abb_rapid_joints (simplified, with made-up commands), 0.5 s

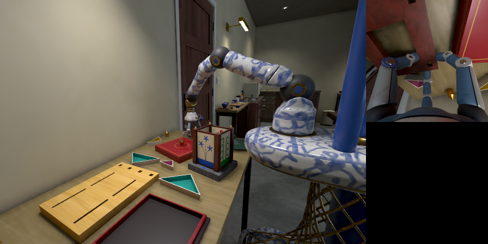R joints -1 59 -28 79 32 49 -72, 593 -152 40, 0 0 -100, 80 59 0, 39, tips 0 -26 147, 24 14 146, -24 14 146. Torso joints 571. Base. Camera 126 775 364, 48 -84 -23, -87 -49 -3
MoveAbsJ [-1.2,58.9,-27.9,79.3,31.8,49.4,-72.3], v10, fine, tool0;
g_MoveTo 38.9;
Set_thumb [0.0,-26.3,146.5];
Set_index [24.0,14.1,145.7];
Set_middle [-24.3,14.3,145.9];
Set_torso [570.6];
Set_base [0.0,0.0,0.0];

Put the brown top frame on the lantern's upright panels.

MoveAbsJ [-8.7,45.5,-33.5,85.8,27.8,57.3,-68.0], v300, fine, tool0;
g_MoveTo 24.0;
Set_thumb [0.0,-9.9,140.1];
Set_index [4.6,2.9,136.6];
Set_middle [-4.8,2.3,136.7];
